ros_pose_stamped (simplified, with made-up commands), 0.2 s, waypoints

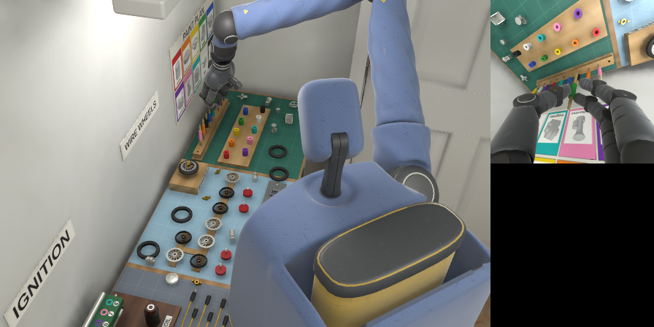R 835 -125 192, 33 -5 -94, -29 94 -15, 8, tips 0 -14 176, 15 21 178, -15 13 178. Base. Camera -551 519 1249, 66 -36 -66, -47 -88 1
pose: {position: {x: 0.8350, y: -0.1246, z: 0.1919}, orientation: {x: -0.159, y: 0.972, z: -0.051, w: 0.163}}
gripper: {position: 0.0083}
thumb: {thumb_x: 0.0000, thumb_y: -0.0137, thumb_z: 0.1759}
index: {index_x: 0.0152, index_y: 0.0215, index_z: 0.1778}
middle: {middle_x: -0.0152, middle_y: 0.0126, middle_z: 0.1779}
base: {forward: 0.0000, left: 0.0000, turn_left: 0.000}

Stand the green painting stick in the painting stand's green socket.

pose: {position: {x: 0.8522, y: -0.1680, z: 0.1682}, orientation: {x: -0.159, y: 0.972, z: -0.054, w: 0.164}}
gripper: {position: 0.0000}
thumb: {thumb_x: 0.0000, thumb_y: -0.0105, thumb_z: 0.1746}
index: {index_x: 0.0152, index_y: 0.0218, index_z: 0.1779}
middle: {middle_x: -0.0152, middle_y: 0.0082, middle_z: 0.1760}
base: {forward: 0.0000, left: 0.0001, turn_left: 0.000}
